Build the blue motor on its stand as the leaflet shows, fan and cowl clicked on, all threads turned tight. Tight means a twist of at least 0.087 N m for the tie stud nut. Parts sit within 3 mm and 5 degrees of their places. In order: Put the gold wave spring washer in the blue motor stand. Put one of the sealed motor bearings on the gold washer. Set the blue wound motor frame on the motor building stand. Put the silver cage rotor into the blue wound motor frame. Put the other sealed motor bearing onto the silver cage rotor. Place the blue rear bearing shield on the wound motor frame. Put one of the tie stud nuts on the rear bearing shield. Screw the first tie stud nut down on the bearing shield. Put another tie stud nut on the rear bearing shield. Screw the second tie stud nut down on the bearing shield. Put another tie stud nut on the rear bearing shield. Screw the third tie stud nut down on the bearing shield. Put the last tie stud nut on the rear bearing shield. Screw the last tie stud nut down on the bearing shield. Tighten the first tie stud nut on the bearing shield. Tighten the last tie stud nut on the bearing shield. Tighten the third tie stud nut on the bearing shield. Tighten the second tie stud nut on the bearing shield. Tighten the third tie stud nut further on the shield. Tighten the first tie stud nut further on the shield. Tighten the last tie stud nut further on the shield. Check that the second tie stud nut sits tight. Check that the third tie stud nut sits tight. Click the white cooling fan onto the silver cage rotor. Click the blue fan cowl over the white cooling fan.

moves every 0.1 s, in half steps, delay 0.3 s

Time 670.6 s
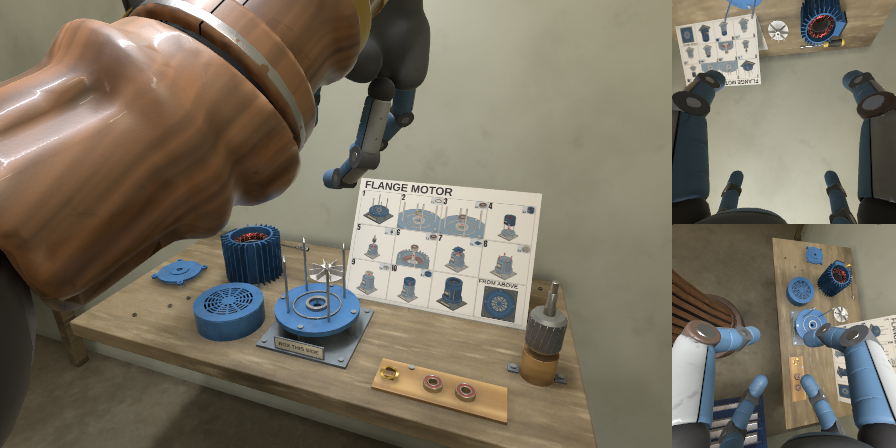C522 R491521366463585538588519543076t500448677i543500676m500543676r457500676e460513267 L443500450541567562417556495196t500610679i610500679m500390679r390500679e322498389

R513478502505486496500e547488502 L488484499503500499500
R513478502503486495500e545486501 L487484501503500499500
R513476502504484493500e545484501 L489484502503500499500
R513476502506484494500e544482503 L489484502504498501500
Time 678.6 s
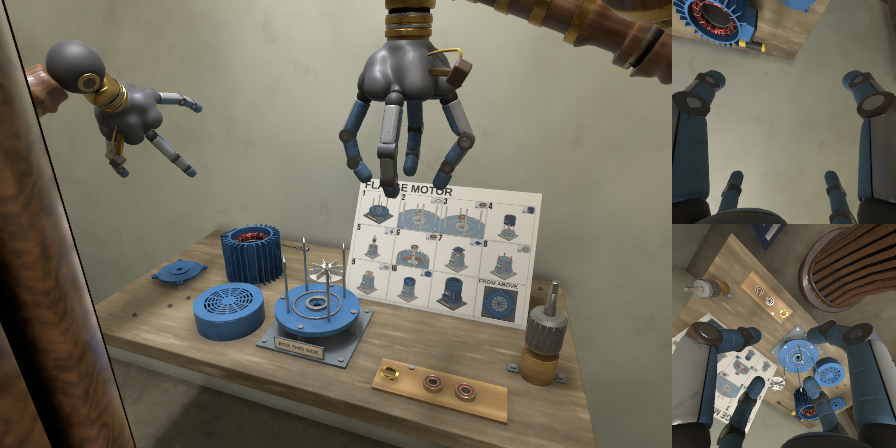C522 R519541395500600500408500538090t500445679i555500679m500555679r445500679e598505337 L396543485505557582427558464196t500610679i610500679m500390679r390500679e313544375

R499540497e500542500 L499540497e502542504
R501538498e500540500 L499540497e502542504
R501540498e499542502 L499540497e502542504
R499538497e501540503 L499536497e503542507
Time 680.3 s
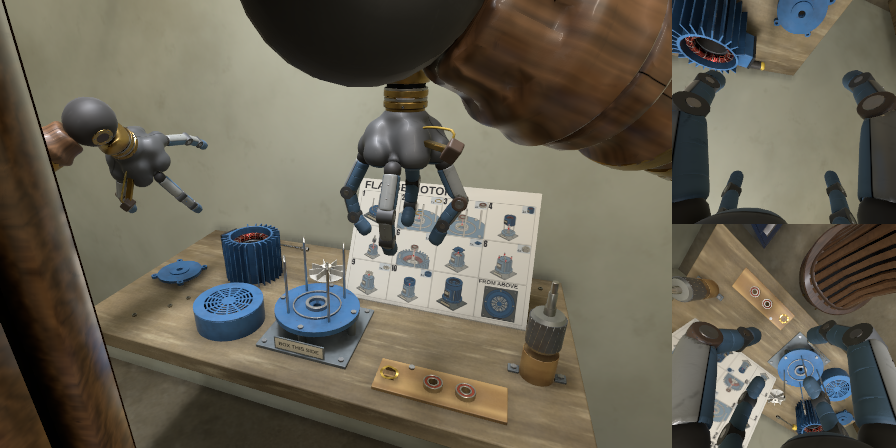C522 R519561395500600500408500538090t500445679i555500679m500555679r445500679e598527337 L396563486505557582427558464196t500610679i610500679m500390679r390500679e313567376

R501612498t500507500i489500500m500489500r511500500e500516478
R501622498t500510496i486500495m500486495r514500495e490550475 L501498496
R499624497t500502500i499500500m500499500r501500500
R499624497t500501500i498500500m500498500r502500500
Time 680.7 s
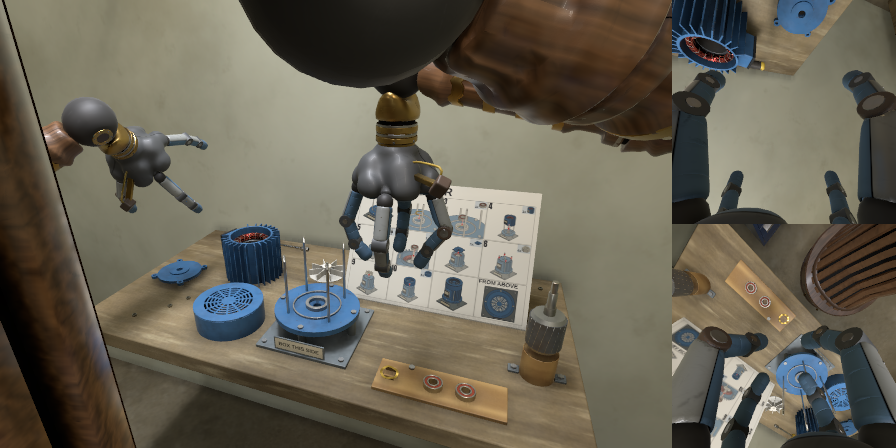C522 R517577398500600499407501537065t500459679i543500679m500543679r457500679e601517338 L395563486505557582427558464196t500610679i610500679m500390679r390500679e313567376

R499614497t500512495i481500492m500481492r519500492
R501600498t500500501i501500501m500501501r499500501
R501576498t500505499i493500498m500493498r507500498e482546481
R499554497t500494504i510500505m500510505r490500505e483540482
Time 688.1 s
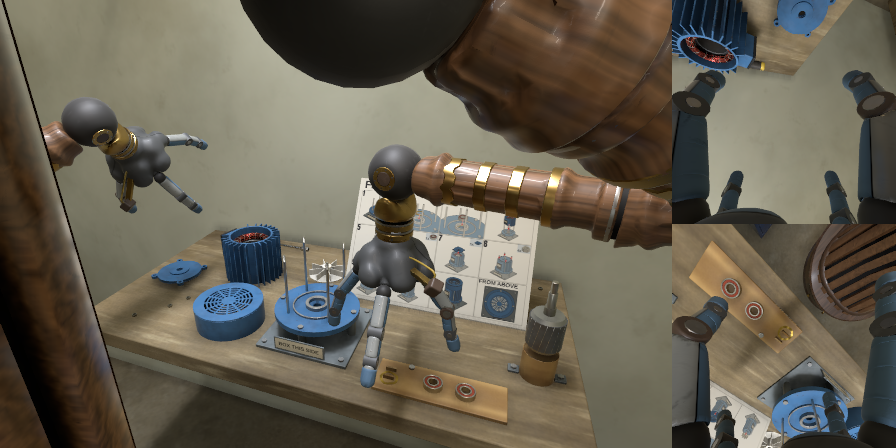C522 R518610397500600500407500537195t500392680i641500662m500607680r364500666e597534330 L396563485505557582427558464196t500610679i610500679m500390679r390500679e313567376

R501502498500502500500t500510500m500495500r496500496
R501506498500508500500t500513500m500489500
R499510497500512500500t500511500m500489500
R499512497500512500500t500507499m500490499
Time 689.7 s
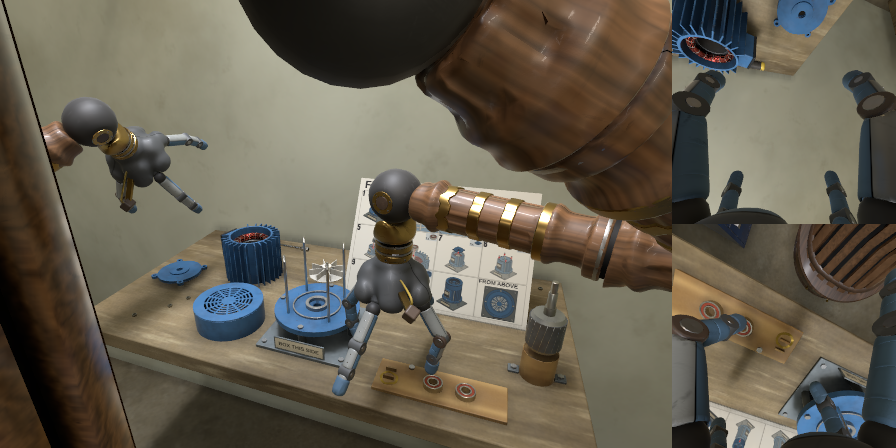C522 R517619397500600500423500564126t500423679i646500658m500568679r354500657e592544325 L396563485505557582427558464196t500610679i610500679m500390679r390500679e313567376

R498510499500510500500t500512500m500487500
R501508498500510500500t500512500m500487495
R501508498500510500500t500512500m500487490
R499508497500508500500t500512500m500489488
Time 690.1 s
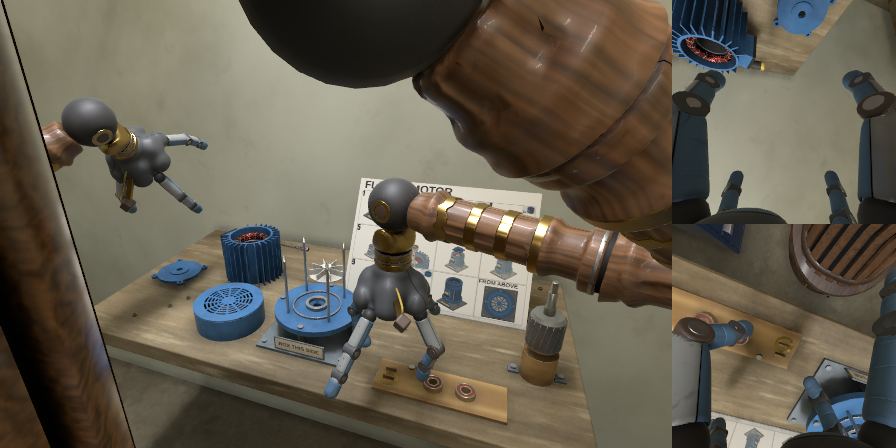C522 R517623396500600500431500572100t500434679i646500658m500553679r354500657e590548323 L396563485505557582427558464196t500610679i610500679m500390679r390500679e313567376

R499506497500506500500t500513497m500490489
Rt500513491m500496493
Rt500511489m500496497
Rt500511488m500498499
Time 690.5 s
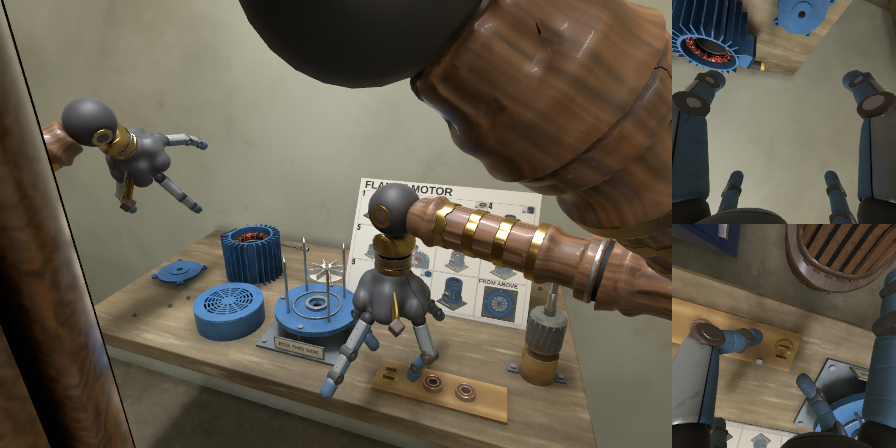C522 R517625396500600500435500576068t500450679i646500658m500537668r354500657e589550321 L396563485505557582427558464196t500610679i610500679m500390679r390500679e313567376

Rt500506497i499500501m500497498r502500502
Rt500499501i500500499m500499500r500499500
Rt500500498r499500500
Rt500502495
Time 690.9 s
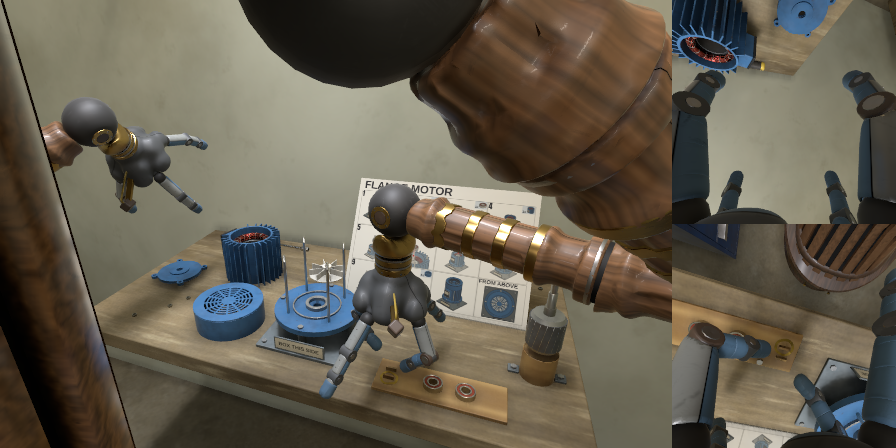C522 R517625396500600500436500577047t500466666i646500658m500532663r354500657e589550321 L396563485505557582427558464196t500610679i610500679m500390679r390500679e313567376

Rt500501498i502500498m500498498r501500501
Rt500501500i501500499m500497498r505500504
Rt500499501i505500495m500500499r499500499
Rt500501499i504500497m500498500r499500499
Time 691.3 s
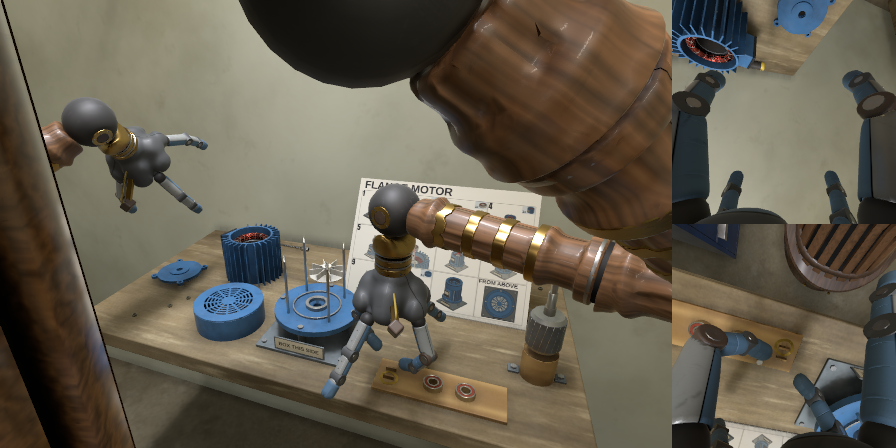C522 R517625396500600500436500577045t500467663i641500662m500532663r354500657e589550321 L396563485505557582427558464196t500610679i610500679m500390679r390500679e313567376

Ri502500499m500499500r499500499
Ri499500500r502500502
Rt500501499i504500497m500503501r495500496
Rm500503501r495500496
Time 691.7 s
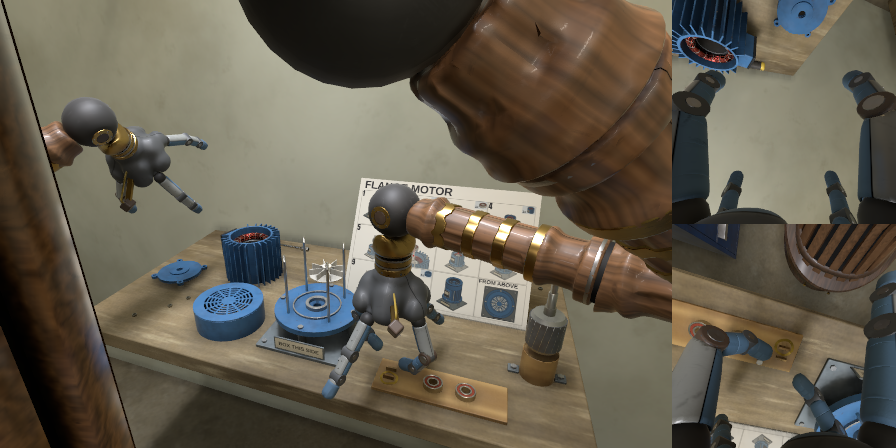C522 R517625396500600500436500577043t500467664i642500661m500530662r358500661e589550321 L396563485505557582427558464196t500610679i610500679m500390679r390500679e313567376

R499508497i505500496r495500495
R498526499502498501500i504500496
R498538499
R501540498501498498500
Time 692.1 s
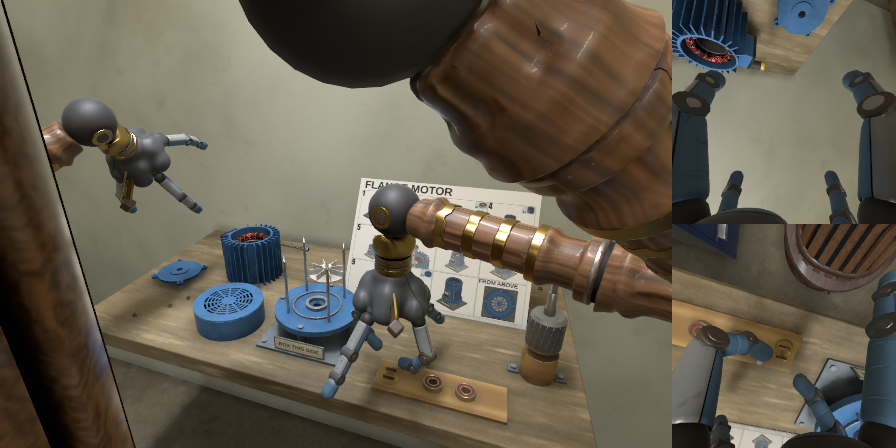C522 R517625396500600500436500577044t500468663i643500660m500531662r356500660e589550321 L396563485505557582427558464196t500610679i610500679m500390679r390500679e313567376

R499538497501498498500
R499536497
R499524497
R501510498
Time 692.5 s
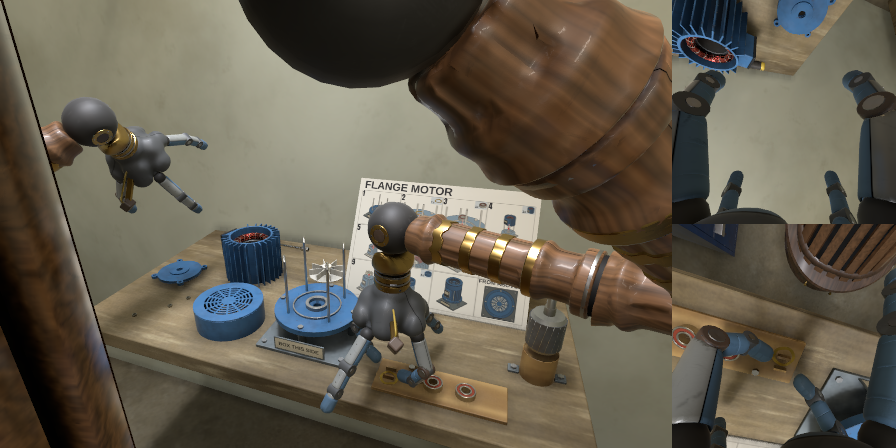C522 R517633396500600500435500576044t500468663i645500658m500532663r354500658e588552320 L396563485505557582427558464196t500610679i610500679m500390679r390500679e313567376

hold
Ri499500501m500498499r501500501
Ri494500505r504500504
Rt500501499i492500506m500496498r507500505
Rt500501499i492500506r508500506
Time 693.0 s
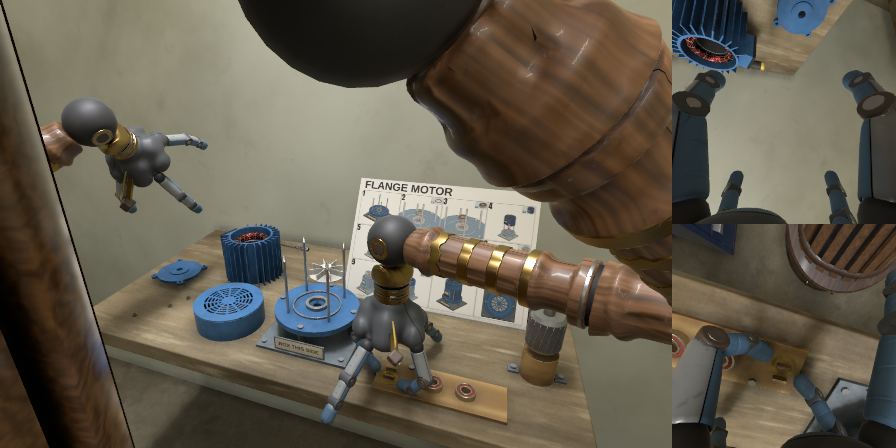C522 R517637396500600500435500576044t500468662i646500657m500532662r354500657e587553320 L396563485505557582427558464196t500610679i610500679m500390679r390500679e313567376

R498500499t500501499i492500506m500497499r508500506
R498500499t500501500i493500505r507500505
Rt500501500i492500505r508500505
Rt500501500i492500505r508500505
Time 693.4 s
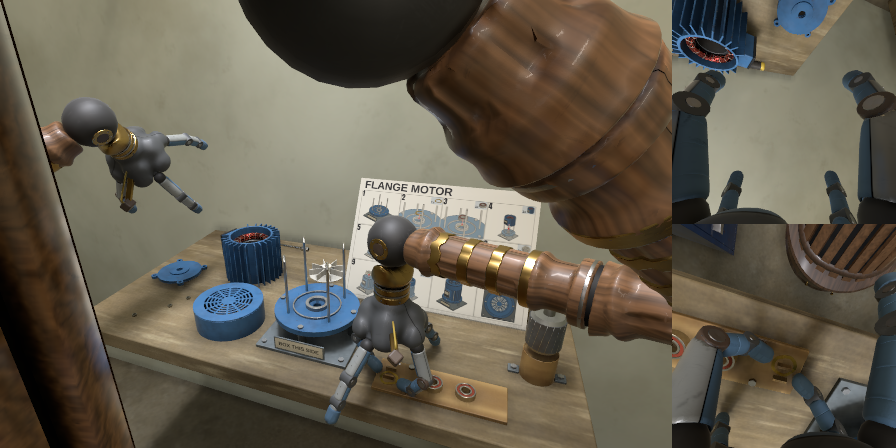C522 R517638396500600500435500576040t500469661i638500664m500528661r362500663e587554320 L396563486505557582427558464196t500610679i610500679m500390679r390500679e313567376

Rt500502500i493500504m500498500r507500504
Ri495500503r505500503
Ri495500503r505500503
Rt500501500i496500503m500498500
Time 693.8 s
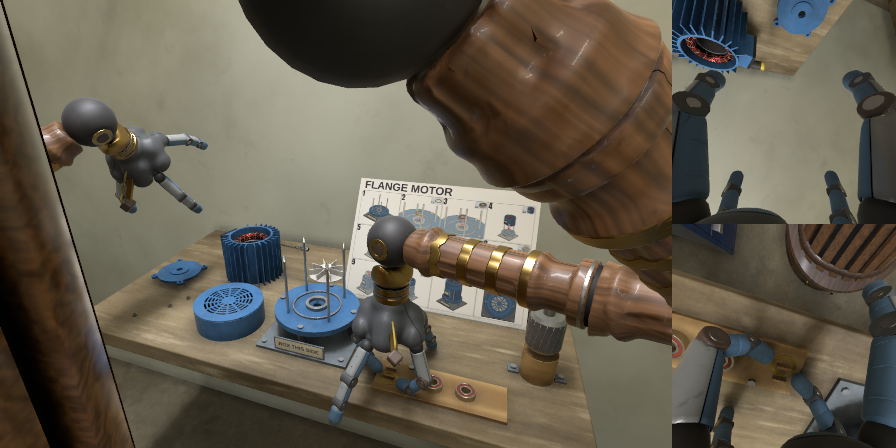C522 R517638396500600500435500576037t500470661i628500670m500527660r371500669e586554320 L396563485505557582427558464196t500610679i610500679m500390679r390500679e313567376

R501500498499498502500t500501500i496500502r504500503
Rt500502500r505500503
R499500497m500498500
hold
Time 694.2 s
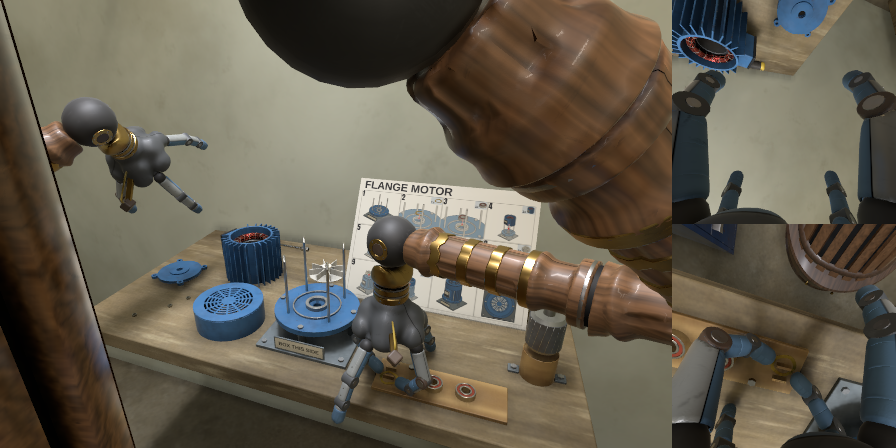C522 R517638397500600501435500576033t500472661i623500673m500525660r374500671e586554320 L396563485505557582427558464196t500610679i610500679m500390679r390500679e313567376

Rt500501500
Rt500502500m500498500
R499500497
hold
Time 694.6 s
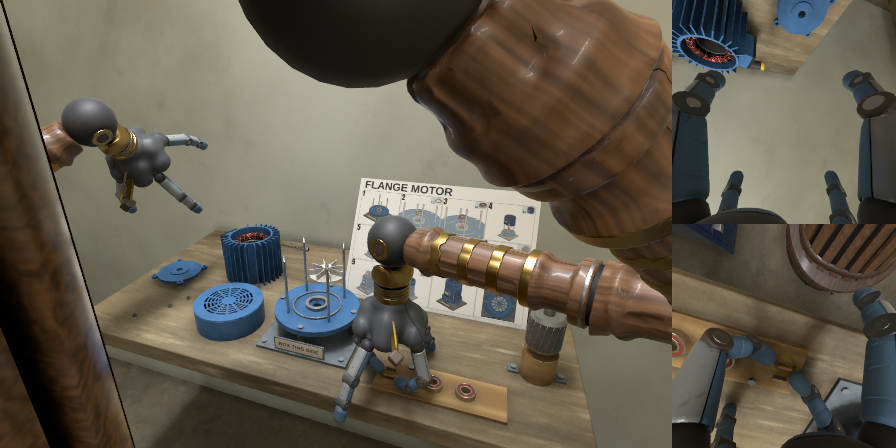C522 R517637397501600501434500575030t500474661i621500674m500523660r375500672e587553320 L396563485505557582427558464196t500610679i610500679m500390679r390500679e313567376

Rt500502500m500498499
hold
Rm500497499
Rt500502499
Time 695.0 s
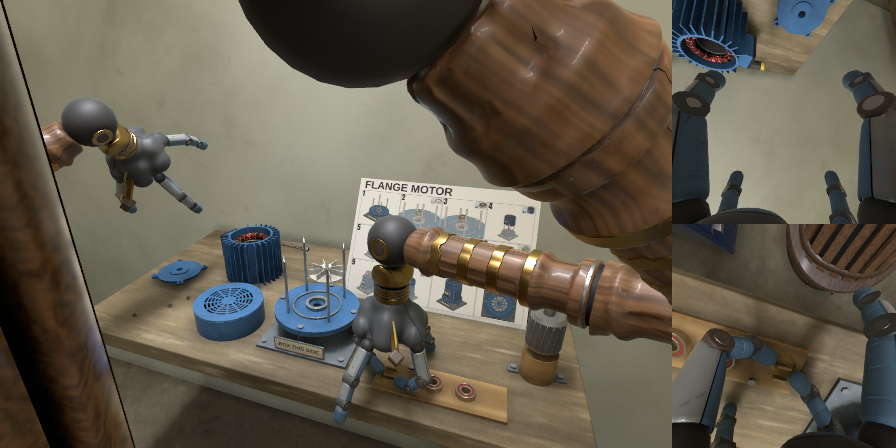C522 R517637396500600501434500575028t500475661i621500674m500522661r375500672e587553320 L396563485505557582427558464196t500610679i610500679m500390679r390500679e313567376

hold
hold
hold
hold
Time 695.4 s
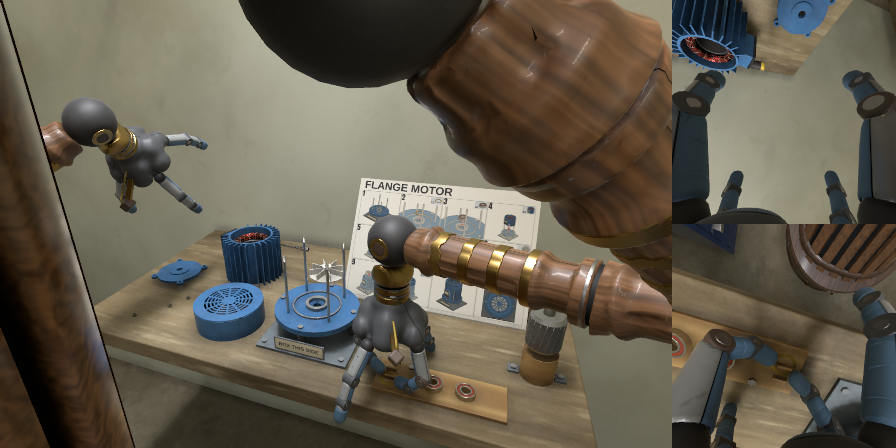C522 R517637396500600500434500575027t500475662i621500674m500522661r375500672e587553320 L396563485505557582427558464196t500610679i610500679m500390679r390500679e313567376

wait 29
R499478497
R499450497
R501418498
R500396500
R498380499m501496498
R496372502
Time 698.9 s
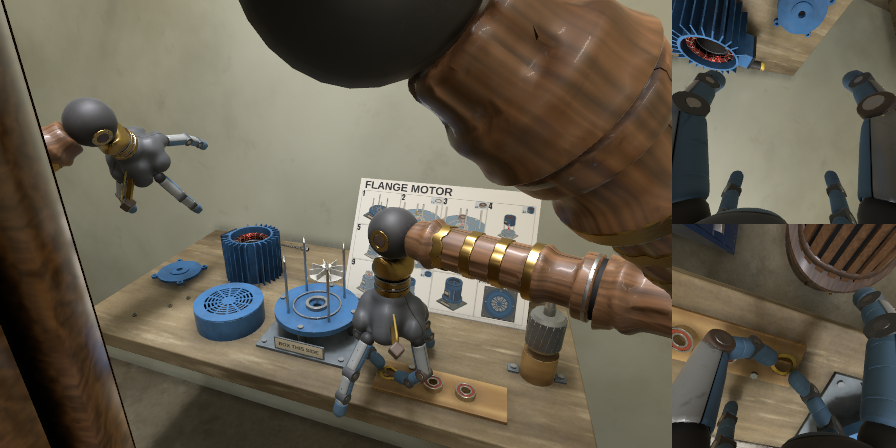C522 R517632396500600500434500575027t500475662i621500674m500522661r378500674e588552320 L396563486505557582427558464196t500610679i610500679m500390679r390500679e313567376

R487372516498496499500t500503499
R473380530498488499500
R455398554498480499500
R436420575500474500500e474458637
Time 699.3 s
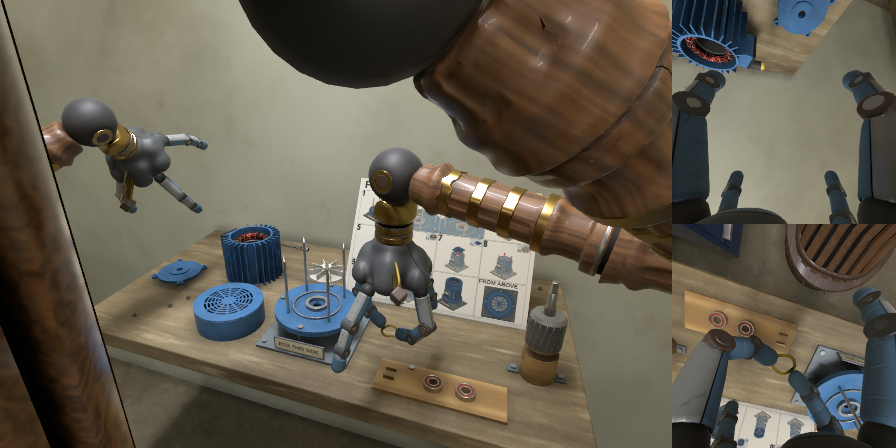C522 R517607397500600501434499575027t500475662i621500674m500522662r379500674e592545324 L396563485505557582427558464196t500610679i610500679m500390679r390500679e313567376

R424446589500470500500e458458643
R417468596500468500500e445466634
R414490597502466501500e435474620
R418512595502468501500e435472606
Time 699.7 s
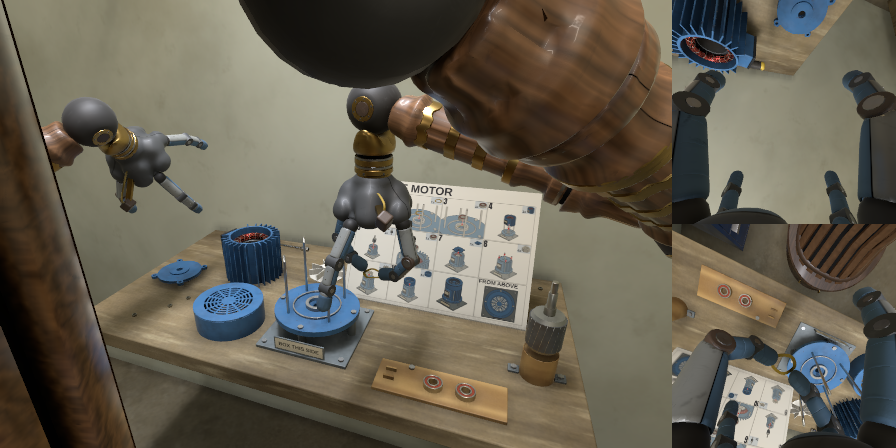C522 R508585408500600500425500566027t500476662i621500674m500522662r379500674e589537348 L396563485505557582427558464196t500610679i610500679m500390679r390500679e313568376

R434552578502474501500e451466581
R454588556503480502500e463490545
R478608526e476528508
R494612506
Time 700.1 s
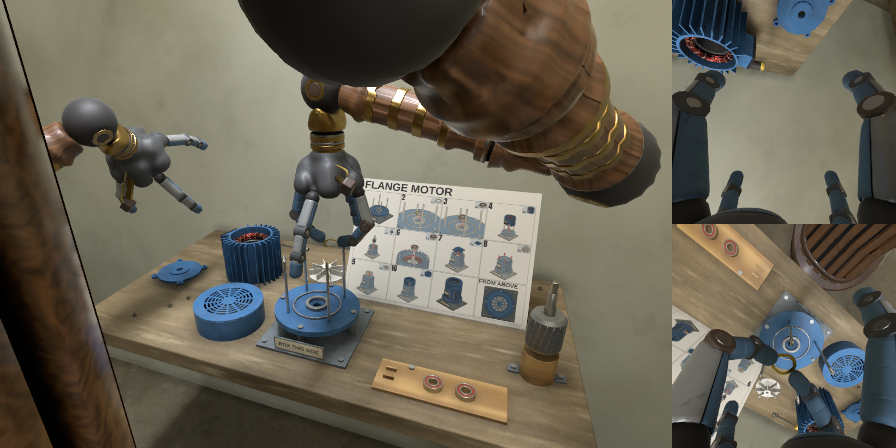C522 R490582429501600499411501545027t500476662i621500674m500522662r379500674e576530375 L395564486505557582427558464196t500610679i610500679m500390679r390500679e313567376

R502594497
R502568497
R504536498
hold
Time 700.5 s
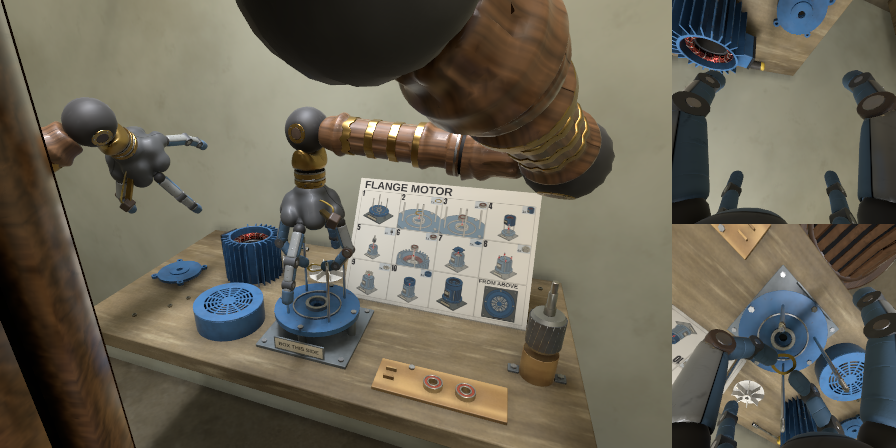C522 R483604437500600499407501537027t500476662i621500674m500522662r379500674e570533380 L395563486505557582427558464196t500610679i610500679m500390679r390500679e313568376

R501500498
hold
hold
R500508500
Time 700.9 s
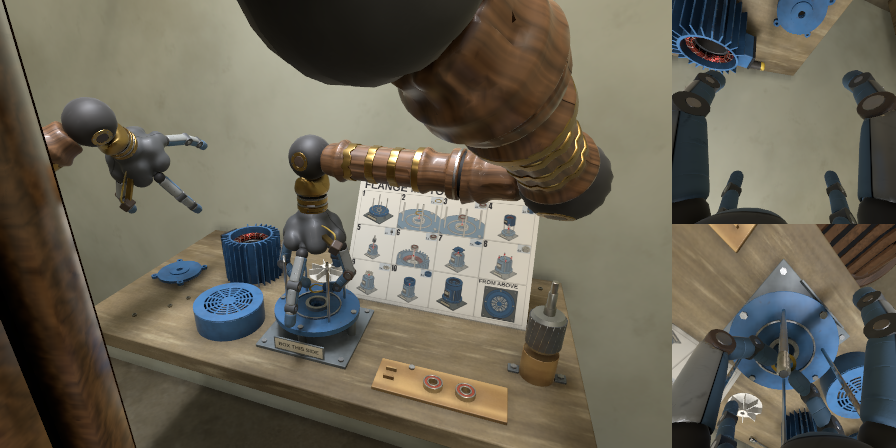C522 R484613437500600500407500537027t500476662i621500674m500522662r379500674e569537377 L395563486505557582427558464196t500610679i610500679m500390679r390500679e313567376

R500520500
R500526500
R500524500
R500522500501498498500
R501520498
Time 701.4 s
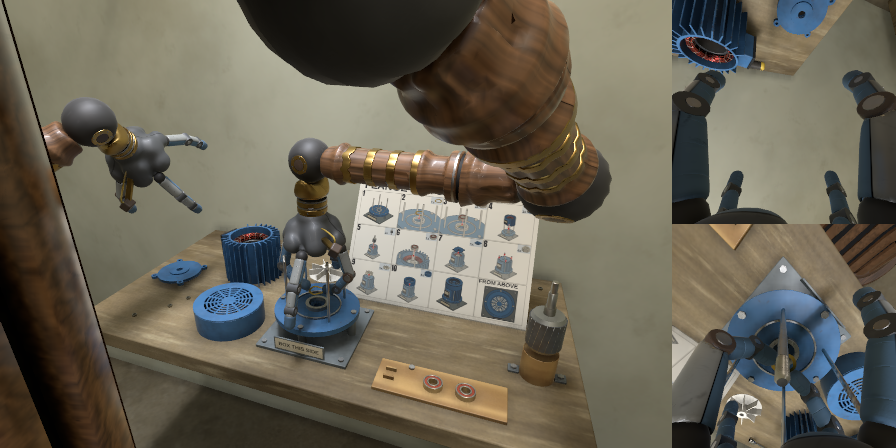C522 R483615437500600500407500537027t500476662i621500674m500522662r379500674e568538377 L395563486505557582427558464196t500610679i610500679m500390679r390500679e313567376

R502512497500500500500
Re498496506
hold
hold
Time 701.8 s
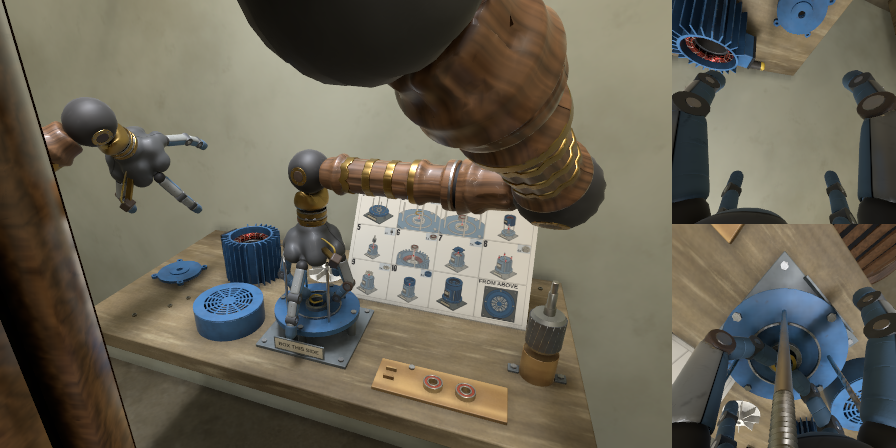C522 R483620438500600500407500537027t500476662i621500674m500522662r379500674e567540377 L395563486505557582427558464196t500610679i610500679m500390679r390500679e313567376

R499498497m500497499
Rt500501500m500499500
Rt500499500m500501500
Rt500498500
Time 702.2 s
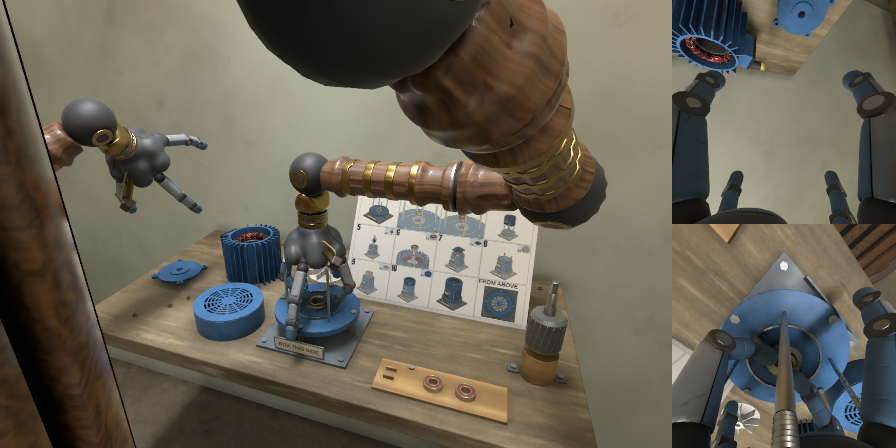C522 R483621438500600500407500537027t500476662i621500674m500522662r379500674e568540377 L395564486505557582427558464196t500610679i610500679m500390679r390500679e313568376

Rt500497500m500502500
Rt500497500i511500494m500505500r489500494
Ri515500491r484500491
Ri515500490r484500489
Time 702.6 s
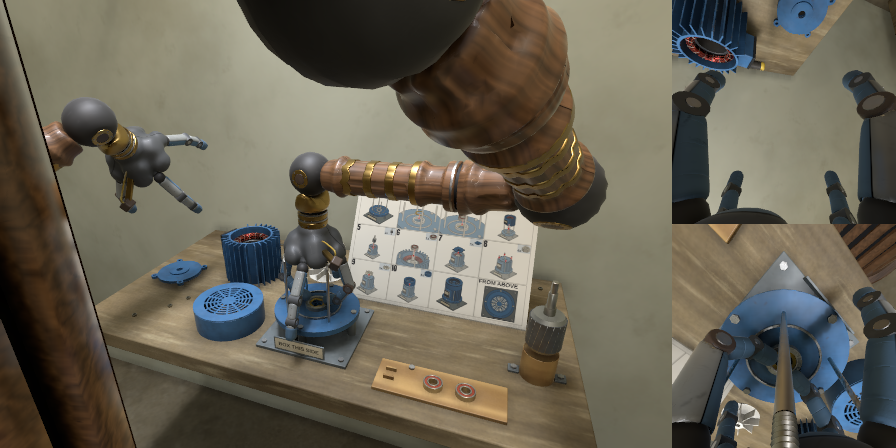C522 R483621437500600500407500537028t500475662i621500674m500523662r379500674e567540377 L395563486505557582427558464196t500610679i610500679m500390679r390500679e313568376

Ri512500491m500502501r487500490
Ri509500494r495500496
Rr494500495
Ri505500497
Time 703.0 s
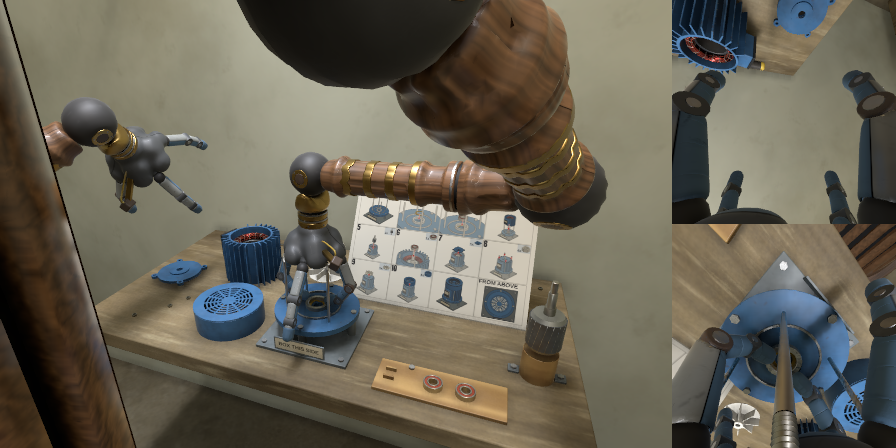C522 R483621438500600500407500537036t500472663i634500667m500527662r363500665e568540377 L395563486505557582427558464196t500610679i610500679m500390679r390500679e313568376

Ri503500497r495500496
R501494498r495500496
R501470498i502500498r495500496
R499440497i505500496
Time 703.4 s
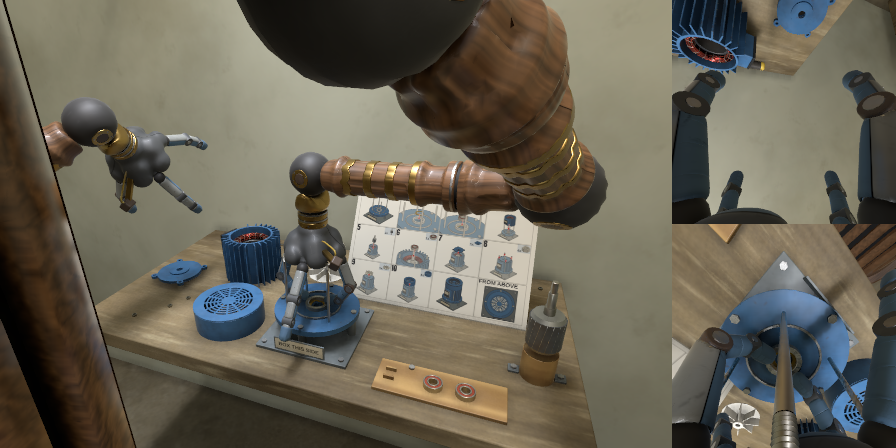C522 R483621438500600500407500537036t500472662i644500660m500528663r359500662e568540377 L395563486505557582427558464196t500610679i610500679m500390679r390500679e313568376

R501412498i505500496
R499396497e510452521
R501388498e511446524
R501394498e507452522
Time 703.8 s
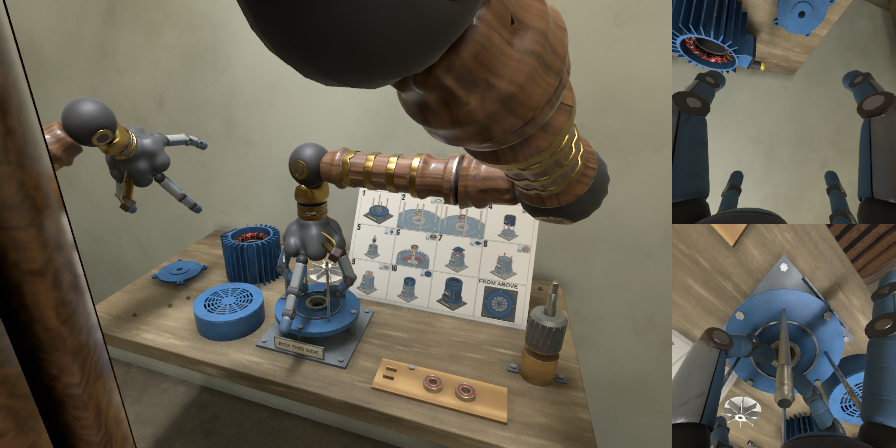C522 R483615438500600500407500537036t500472662i643500660m500528663r355500658e568538378 L395563486505557582427558464196t500610679i610500679m500390679r390500679e313568376

R501414498e505462518
R499438497e503470514
R502468497
R501488498
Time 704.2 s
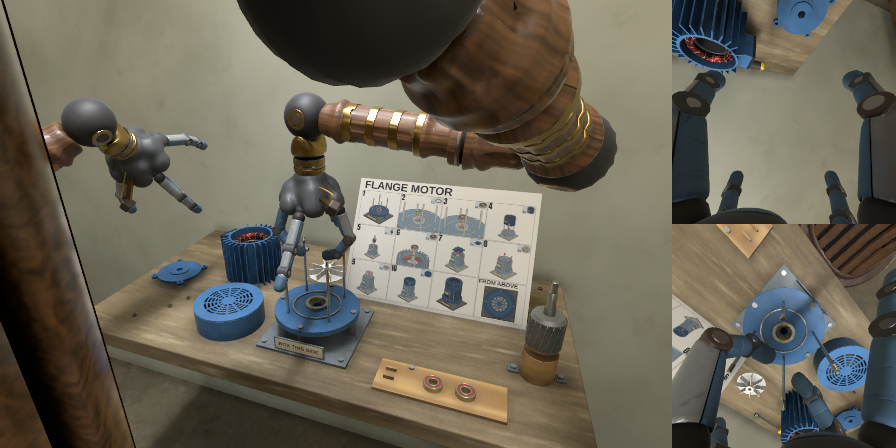C522 R483592438500600500407500537036t500472662i645500659m500528663r354500658e571528382 L395564486505557582427558464196t500610679i610500679m500390679r390500679e313568376

hold
hold
hold
hold
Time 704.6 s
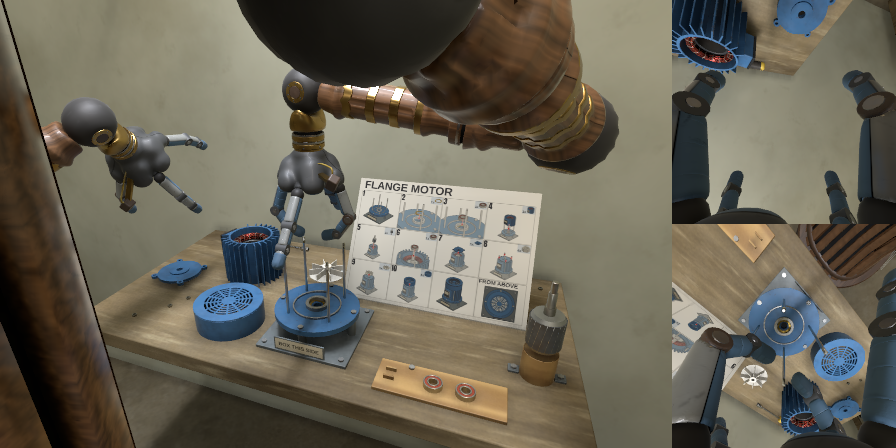C522 R483583438500600500407500537036t500472662i645500659m500528663r354500658e571523383 L395563486505557582427558464196t500610679i610500679m500390679r390500679e313568376

Rt500496503i499500500m500504503r502500501
Rt500479513i492500506m500521513r510500508
Rt500452520i479500514m500550520r522500515
Rt500436514i474500515m500569513r530500518
Rt500443502i479500509m500554503r526500513
Rt500465496i487500504m500536496r516500507
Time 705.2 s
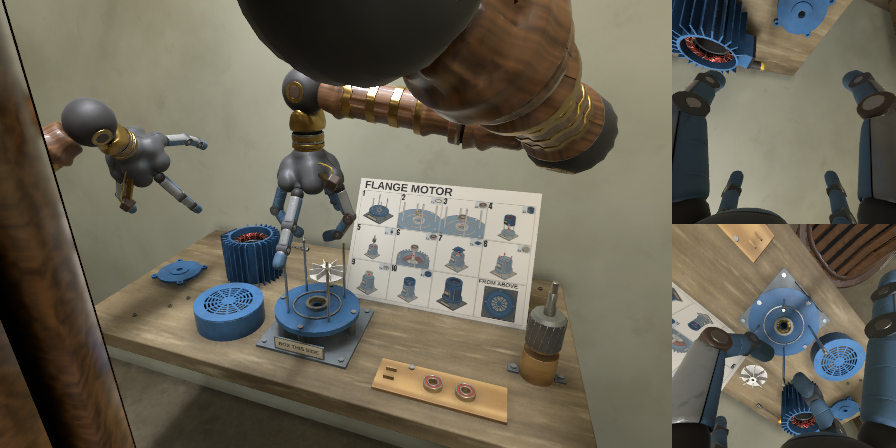C522 R483584438500600500407500537049t500465668i640500663m500534668r357500660e571523384 L395563486505557582427558464196t500610679i610500679m500390679r390500679e313568376

hold
Rm500508498
hold
hold
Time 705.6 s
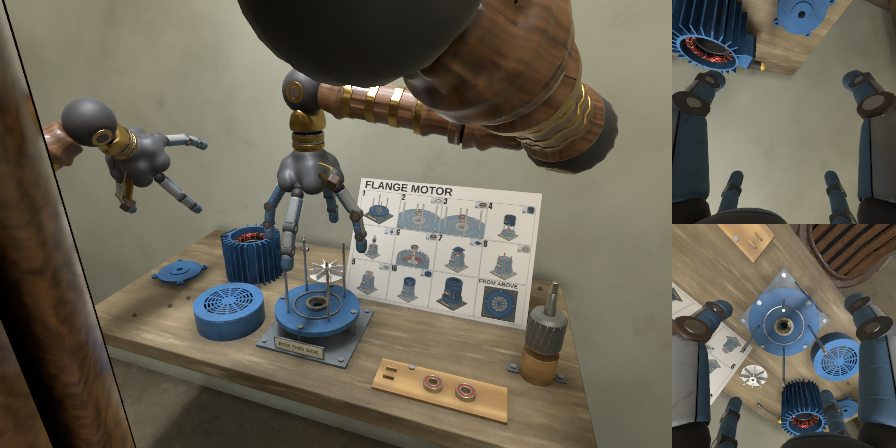C522 R483584438500600500407500537188t500395680i611500679m500602681r388500678e571523384 L395563486505557582427558464196t500610679i610500679m500390679r390500679e313568376

R507492490503502499500t500511500i494500500m500495500r506500500
R513484484506506499500t500513500i489500500m500489500r512500500
R515480484507506500500t500511500i489500500m500489500r512500500
R517480485507506500500t500506500i489500500m500489500r512500500
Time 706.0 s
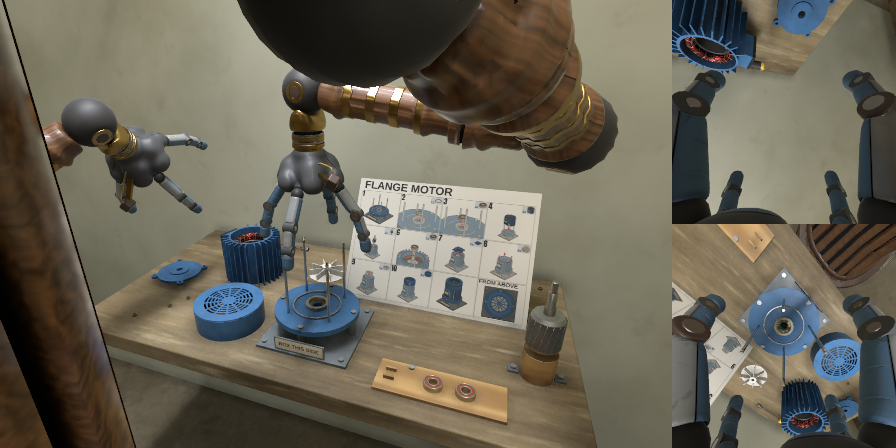C522 R483584438500600500407500537196t500390679i610500679m500610679r390500679e571523384 L395563486505557582427558464196t500610679i610500679m500390679r390500679e313568376

R520484480510508499500t500504500i489500500m500489500r512500500
R525488473513510499500t500504500i489500500m500489500r512500500
R534494467514514500500t500505500i489500500m500489500r512500500
R539500463516516501500t500507500i489500500m500489500r512500500
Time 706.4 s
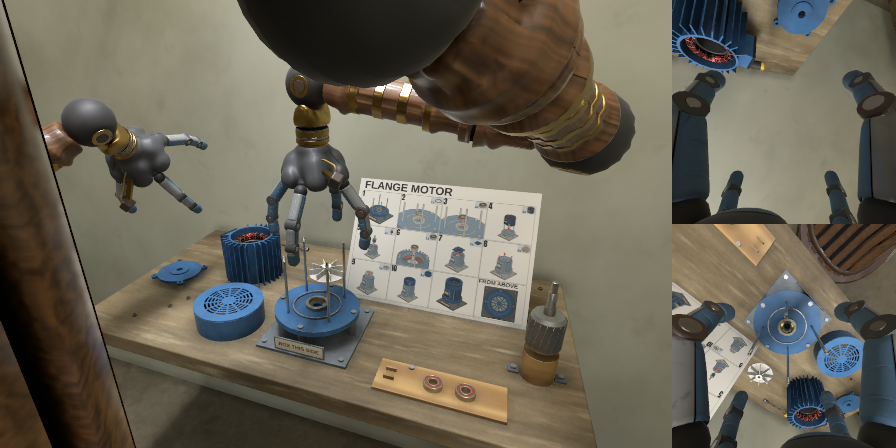C522 R486580435501600505409499541173t500404679i597500679m500597679r404500679e575523380 L395563485505557582427558464196t500610679i610500679m500390679r390500679e313568376

R541502460519516500500t500508500i489500500m500489500r512500500
R541500460519516500500t500508500i489500500m500489500r512500500e539510434
R541500460515518503500t500509500i489500500m500489500r512500500
R541504460511518502500t500509500i488500500m500489500r512500500
